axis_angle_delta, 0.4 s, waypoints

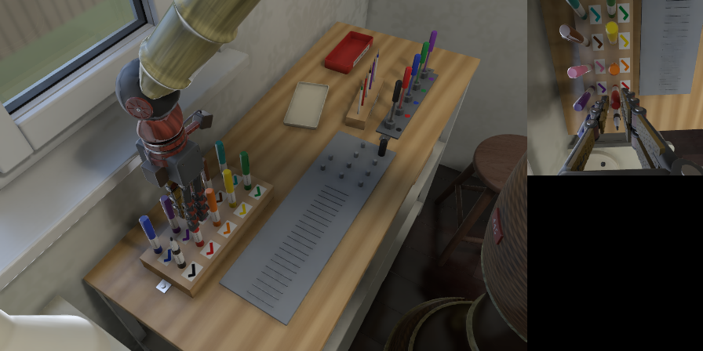R 732 77 141, -1 0 -100, -94 35 1, 22. Camera 463 476 755, 19 -63 -76, -97 -23 -6

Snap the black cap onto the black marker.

position: -0.1 -0.1 2.8; rotation: -0.60 -0.79 0.12 0.1; gripper: 2.8
